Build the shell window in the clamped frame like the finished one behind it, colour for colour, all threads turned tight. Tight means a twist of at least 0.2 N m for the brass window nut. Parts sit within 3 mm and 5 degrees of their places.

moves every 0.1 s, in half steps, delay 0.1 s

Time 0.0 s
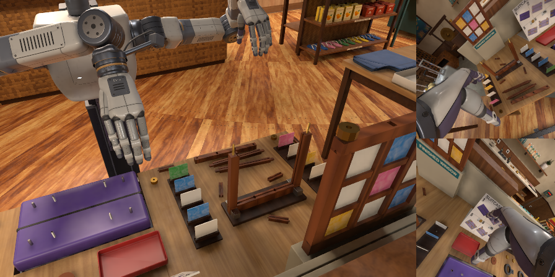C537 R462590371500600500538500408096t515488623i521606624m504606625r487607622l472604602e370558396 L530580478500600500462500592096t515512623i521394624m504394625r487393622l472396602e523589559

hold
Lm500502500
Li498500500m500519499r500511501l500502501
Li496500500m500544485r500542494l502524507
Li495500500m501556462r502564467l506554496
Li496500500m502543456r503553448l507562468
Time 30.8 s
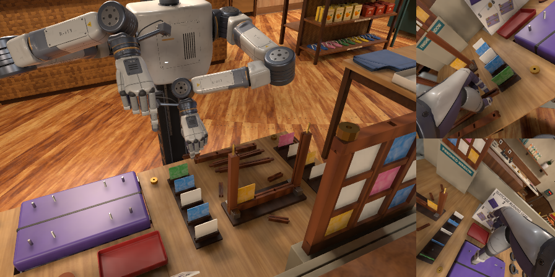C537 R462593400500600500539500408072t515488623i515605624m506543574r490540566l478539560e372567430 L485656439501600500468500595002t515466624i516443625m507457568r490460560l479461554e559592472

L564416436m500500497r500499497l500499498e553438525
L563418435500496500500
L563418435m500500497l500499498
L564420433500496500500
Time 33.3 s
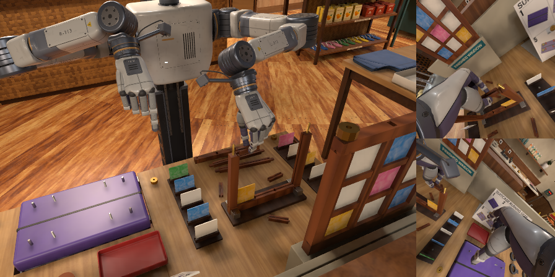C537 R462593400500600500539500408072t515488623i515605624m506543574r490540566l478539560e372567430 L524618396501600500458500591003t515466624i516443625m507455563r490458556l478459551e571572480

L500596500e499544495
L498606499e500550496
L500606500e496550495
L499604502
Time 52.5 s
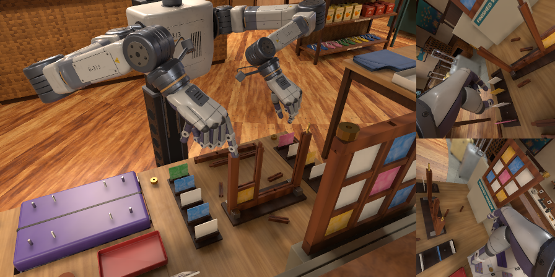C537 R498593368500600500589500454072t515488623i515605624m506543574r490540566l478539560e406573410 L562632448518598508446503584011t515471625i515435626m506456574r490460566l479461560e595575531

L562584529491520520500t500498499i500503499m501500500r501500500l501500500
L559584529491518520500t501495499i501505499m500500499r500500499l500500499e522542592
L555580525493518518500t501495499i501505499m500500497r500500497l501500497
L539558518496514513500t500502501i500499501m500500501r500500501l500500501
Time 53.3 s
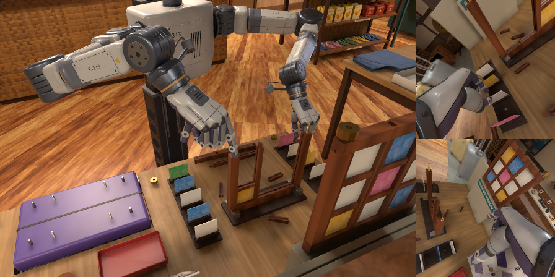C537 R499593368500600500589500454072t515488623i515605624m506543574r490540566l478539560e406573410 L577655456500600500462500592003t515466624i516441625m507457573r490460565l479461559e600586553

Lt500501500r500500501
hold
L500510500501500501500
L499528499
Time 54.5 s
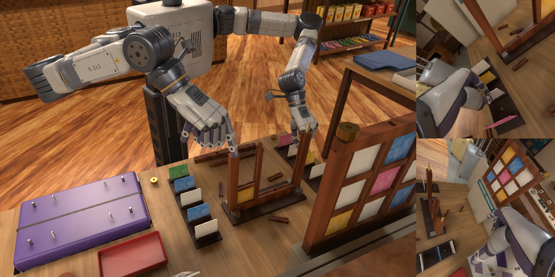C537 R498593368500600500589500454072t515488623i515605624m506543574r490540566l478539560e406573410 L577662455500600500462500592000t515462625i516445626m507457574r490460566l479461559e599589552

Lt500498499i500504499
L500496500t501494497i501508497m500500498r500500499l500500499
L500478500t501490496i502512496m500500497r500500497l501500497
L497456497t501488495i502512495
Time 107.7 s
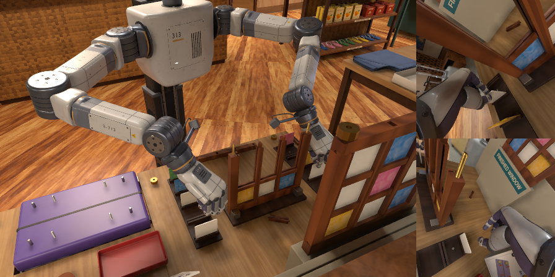C537 R499642368500600500588500453009t515529625i515564626m506543574r490540566l478540559e402584411 L585655426524596510462500592000t515460624i517448626m506457571r490460563l479461557e589583519

L477390525496496499500i501512495m500500497l501500498
L463384516494496497500m500500497r500500497l500500498e504440516
L452388505493496498500i501511496m500500497r500500497l500500498e496440504
L446386496493496498500e487440493
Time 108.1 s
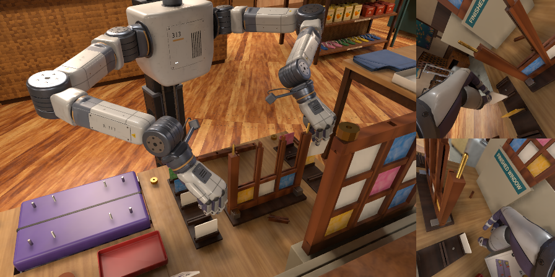C537 R499642368500600500589500453009t515529625i515564626m506543574r490540566l478540559e402584411 L579634429525597507459505591000t515460624i517448626m506457567r490460560l479460555e591572523

L442390492494494497500m500500497r500499497l500499498e482444484
L441390488494494497500e475444477
L438396482496496499500e469446471
L433400473494496500500m500499498r500499499l500499498e461448462
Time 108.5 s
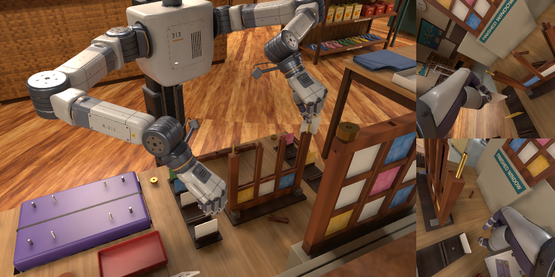C537 R498642368500600500588500453009t515529625i515564626m506543574r490540566l478540559e402584411 L568613427527596503456509589000t515460624i517449626m506457564r490459557l478460553e586561519

L429410458493496498500
L425428439494494497500
L438452432494496497500t503488496m500499499r500499499
L459474437496496499500
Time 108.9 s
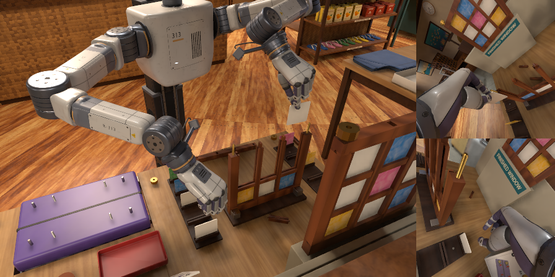C537 R498641368500600500589500453009t515529625i515564626m506543574r490540566l478540559e402584411 L554598416528596500453513588000t515460624i517449626m506455563r490458557l478459551e576554508

L488494453
L509506469497498500500
L516508485
L511506495
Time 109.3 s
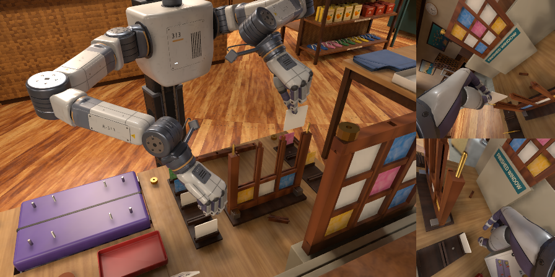C537 R499642368500600500588500453009t515529625i515564626m506543574r490540566l478540559e402584411 L554598409528596499452515587000t515461624i517449626m506455562r490458556l478459551e572555503

hold
hold
hold
L501500499501498499500
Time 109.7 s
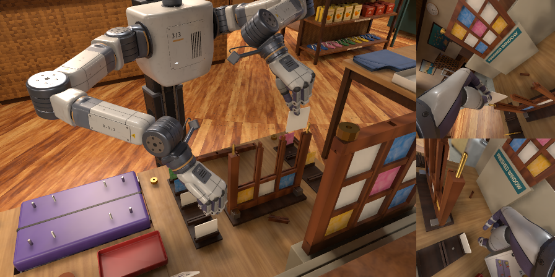C537 R498642368500600500588500453009t515529625i515564626m506543574r490540566l478540559e402584411 L554598409528596499452515587000t515461624i517449626m506455562r490458556l478459551e572555503

L500502497503496500500
L500510497e492494494
L499520499e497500497
L499524499e500506497
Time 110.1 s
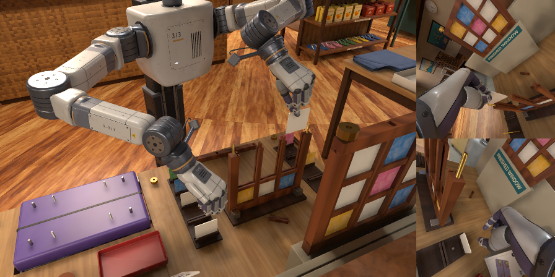C537 R498642368500600500588500453009t515529625i515564626m506543574r490540566l478540559e402584411 L554600409528596501451514586000t515461624i517449626m506455562r490458556l478459551e571555502

L497526500
L499526499
L499534499
L500562500
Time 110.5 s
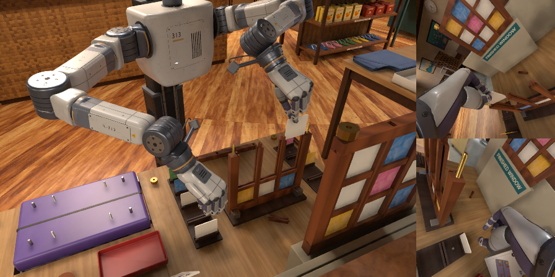C537 R498642368500600500588500453009t515529625i515564626m506543574r490540566l478540559e402584411 L554605408528596501451514586000t515461624i517449626m506455562r490458556l478459551e571558501

L499596501
L500618500e504554487
L500616500
L500588500
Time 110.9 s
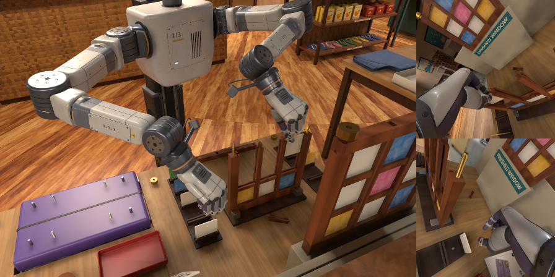C537 R499642368500600500588500453009t515529625i515564626m506543574r490540566l478540559e402584411 L554625408528596501451514586000t515461624i517449626m506455562r490458556l478459551e572567499

L500554500
L500522500
hold
hold
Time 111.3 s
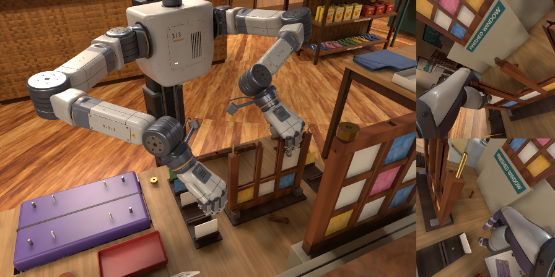C537 R498641368500600500588500453009t515529625i515564626m506543574r490540566l478540559e402584411 L554632409528596501451514586000t515461624i517449626m506455562r490458556l478459551e572572499

hold
Lt502494498i501505498
Lt500501500i500499500
Lt500502500i500498500
Lt500504500i499497500
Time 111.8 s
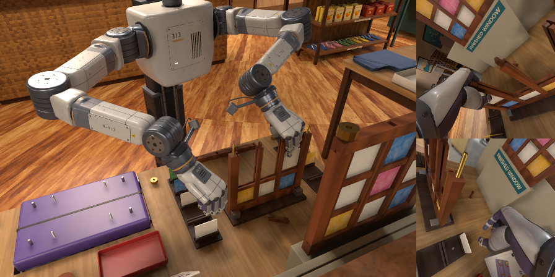C537 R498642368500600500588500453009t515529625i515564626m506543574r490540566l478540559e402584411 L554632409528596501451514586000t515462624i516447626m506455562r490458556l478459551e572572499

Lt500507500i499492500m500500502r500501502l500501501
Lm500503504r500503503l501502505
Lt500502500i499495500m500501505r500501506
Lm500501508r500501504l501502504
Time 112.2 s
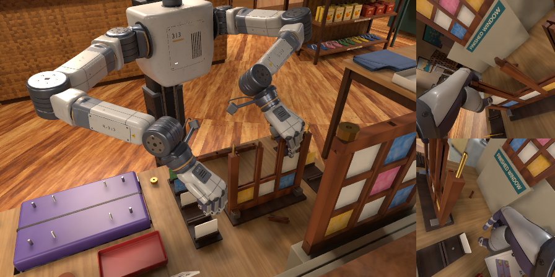C537 R498642368500600500588500453009t515529625i515564626m506543574r490540566l478540559e402584411 L554632409528596501451514586005t515468624i516440626m506457566r490460559l479461554e572572499

R496506513499506501500t500505499i500496499 L500488500r500500503l500500504
R488514537493520504500t501509498i501492498m500500498r500500498l501500499 L500466500m500500505r500500502l500500504
R480522558490532507500t500504499i500497499m500500499r499500500l501499500 L503436509500508503500r500500502e514464520
R478524566489538508500t501505499i501495499m500500498r500500499l501500499 L509408524500520508500m500500502r500500502e536454546
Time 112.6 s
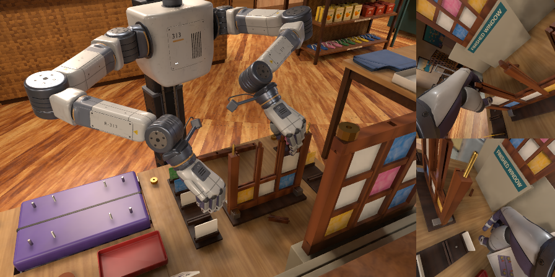C537 R496644374497600497583501444000t516536623i516559624m506543573r490540565l479539559e399584412 L554627409528596500452513587004t515467624i515440626m506457573r490460563l478461559e573569500

R478524566489538508500t499496501i499503501m500500501r500500501l500500501 L520406550501530516500r500500502e559452579
R479526565490538510500l500500501 L532428577503534517500r500500502
R480526563491538511500 L541462597503534517500
R482524562491540511500t500498500 L545488607504534518500
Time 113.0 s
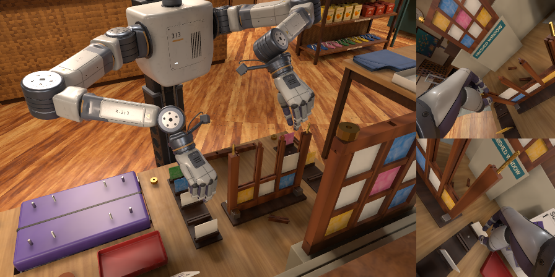C537 R492649386490599491566500425005t515532624i515561625m506543574r490540566l479539559e398585412 L559612422518598496470509595004t515467624i515440626m506457574r490460565l479461560e586562518

R482524562491538511500 L550506607505534517500
R482526562493538513500 L559514604508534517500e555528635
R483522555493534513500 L562524599507534516500e540530625
R486518544496528510500 L560538597508534517500
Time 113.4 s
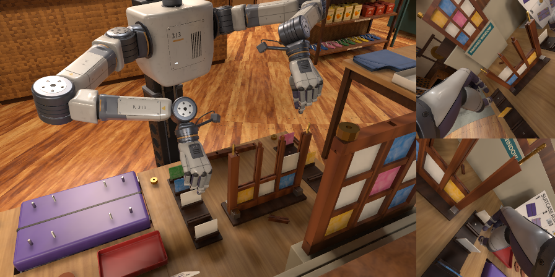C537 R488653398480597490545500411006t515532624i515561625m506543574r490540566l479539560e405588410 L569614442506600497492503600004t515467624i515440626m506457574r490460566l479461560e597568544

R491512528498518507500 L545538576507528513500
L523522541504516507500
L504506510
hold
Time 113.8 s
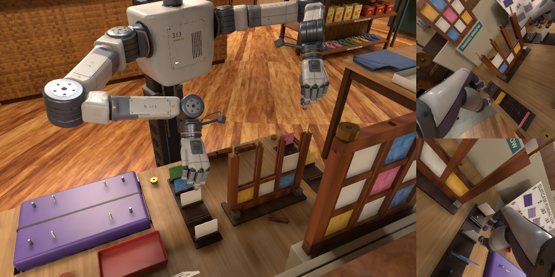C537 R486655402476597490538500407006t515532624i515561625m506543574r490540566l479539560e409590409 L574619452500600499504501600004t515467624i515440626m506457574r490460566l479461560e600572556

hold
R501518501
R500534503e506510500
R499538501e506510500
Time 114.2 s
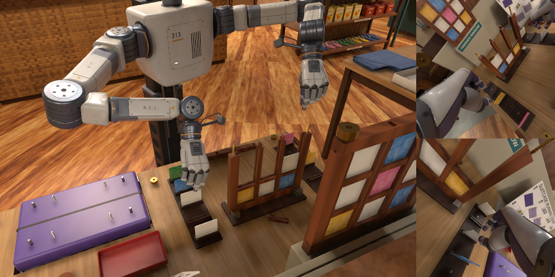C537 R486658402476597491538501408006t515532624i515561625m506543574r490540566l479539560e409591409 L574619452500600500504500600004t515467624i515440626m506457574r490460566l479461560e600572555

R499526499t500505500i500496500
R499516499
R500508500i500496500
R500502500t500504500i500495500
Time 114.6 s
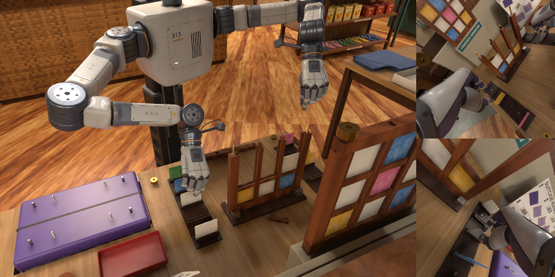C537 R486662401476597491538500408000t515536624i516558625m506543574r490540566l479539560e410592409 L574619452500600500504500600004t515467624i515440626m506457574r490460566l479461560e599572555

Rt500504500
Ri501495500
Rt500504500i501495500
Ri500498500
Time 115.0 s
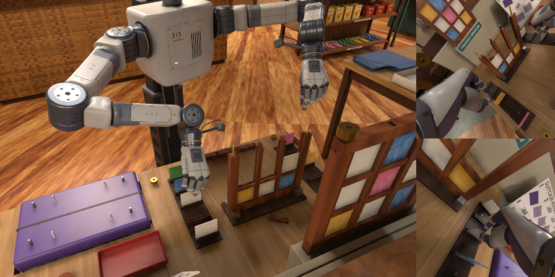C537 R486662401476597491538500408000t515539624i516554626m506543574r490540566l479539560e410592409 L574619452500600500504500600004t515467624i515440626m506457574r490460566l479461560e599572555

R500488500t500504498i500496498
R500466500t501508497i501492497m500500497r500500497l500500498
R510438502499502499500t501511496i502488495l501500497
R527414508m500500497r500500497
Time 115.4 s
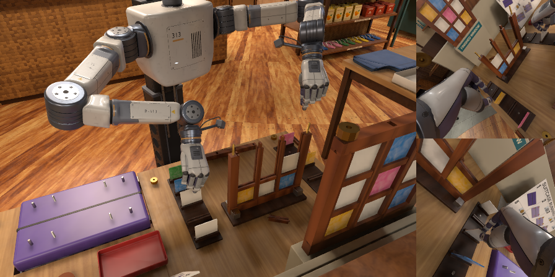C537 R486656401477597491538500407000t515540624i516553625m506543572r490540564l479539558e409590409 L574619452500600500504500600004t515467624i515440626m506457574r490460566l479461560e600572555

R545398512496504499500m500500497r500500497l501501497e543460490
R553394515493504498500m500500497r500500497e555452488
R559396515493504498500m500500497l500500498e561452491
R559398515494504497500m500500497r500500497l500500498e565456496
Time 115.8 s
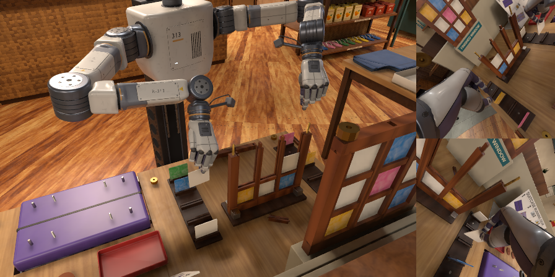C537 R496636404478597487535496407000t515540624i517552625m506543569r490540561l479540555e418582408 L574619452500600500504500600004t515467624i515440626m506457574r490460566l479461560e599573555

R562398513494504497500e565452498 L500498500
R563402508m500500497r500501497l500501498e571446504
R568404504494502500500e571432510
R572404497493504498500t502511496m500500497l500501498e566414517
